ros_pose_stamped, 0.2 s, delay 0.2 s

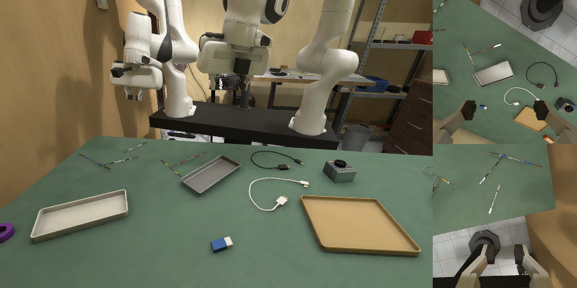R 481 -337 162, 38 0 -93, -5 -100 -2, 26. L 553 28 253, -2 -13 -99, -63 77 -9, 80. Camera 1141 134 396, -85 -20 -49, -25 97 3
right_pose: {position: {x: 0.4807, y: -0.3374, z: 0.1621}, orientation: {x: -0.981, y: 0.024, z: -0.191, w: 0.003}}
right_gripper: {position: 0.0255}
left_pose: {position: {x: 0.5529, y: 0.0280, z: 0.2526}, orientation: {x: 0.332, y: -0.941, z: 0.058, w: 0.033}}
left_gripper: {position: 0.0800}

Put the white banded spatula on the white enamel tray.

right_pose: {position: {x: 0.5020, y: -0.3231, z: 0.1295}, orientation: {x: -0.967, y: 0.073, z: -0.244, w: -0.018}}
left_pose: {position: {x: 0.5529, y: 0.0286, z: 0.2527}, orientation: {x: 0.332, y: -0.941, z: 0.059, w: 0.033}}
